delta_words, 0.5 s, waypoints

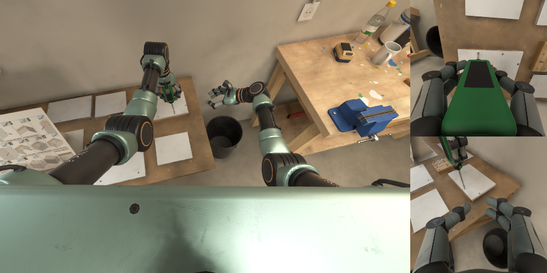R 27 654 503, -77 55 33, 39 0 92, 26, tips 0 -22 146, 12 21 146, -12 21 147. L -167 648 509, 0 100 -2, -97 0 -23, 35, tips 0 26 145, 12 -27 146, -12 -26 146. Base. Camera 830, 0 91 42, 100 0 0

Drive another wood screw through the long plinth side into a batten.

R right 0 tipaway 0 open 1t500501499i500500500m500500500 L away 1 close 15t500458476i500534487m500535485 B500500500
